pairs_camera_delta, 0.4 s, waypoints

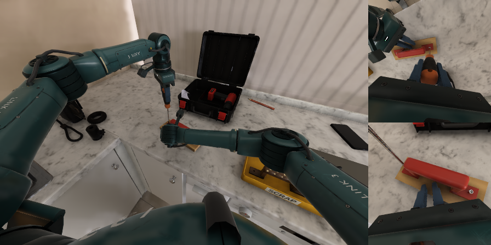R -34 57 647, 5 8 100, 100 7 -5, 14. L -80 -114 593, 2 73 68, -46 -60 66, 32. Base. Head 11 43. Camera 515, 0 -73 -68

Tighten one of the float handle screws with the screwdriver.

R: position x=+0 y=+5 z=+3 rotation rx=-0.7 ry=-0.2 rz=+0.2 grip=-1 | L: position x=+0 y=+8 z=+8 rotation rx=+0.1 ry=-2.1 rz=-1.9 grip=-32 | base forward=+0 left=+0 turn_left=+0.0
